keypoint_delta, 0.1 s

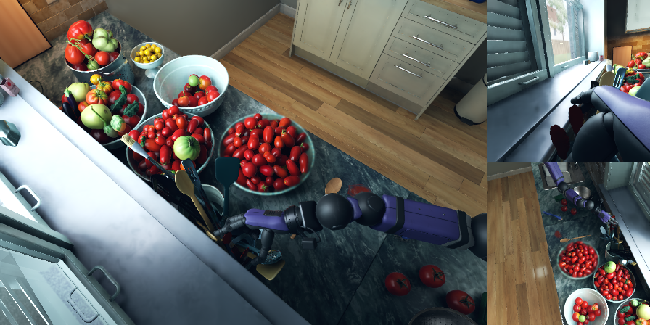R -17 666 151, -53 66 -53, -81 -21 55, 88, tips 15 1 122, 24 112 115, 6 96 123, -8 31 78, -18 32 70. Base. Camera 929, -1 86 50, 100 1 0

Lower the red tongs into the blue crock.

R500500500493499505508503494t500500500i499482506m500497500r500500499l500500501
